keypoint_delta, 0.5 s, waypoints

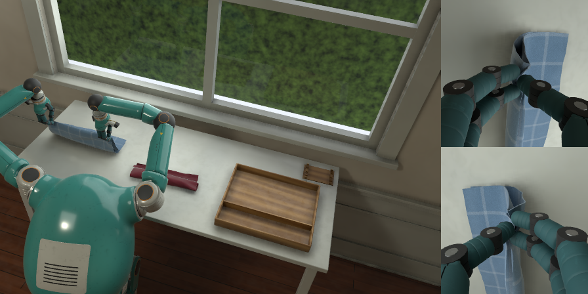R -428 1272 1442, 6 98 21, -28 22 -94, 0, tips 0 -9 145, 12 5 147, -12 2 147. L -721 1273 1529, 6 98 20, 28 -21 94, 0, tips 0 12 145, 12 -3 146, -12 -1 147. Base. Camera 1403, 5 67 74, 100 -8 0

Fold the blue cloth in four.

R477570425501500501499501493t500511495i500491496m500491496 L479569425497501499497501499t500488494i500508496m500510495 B500500500
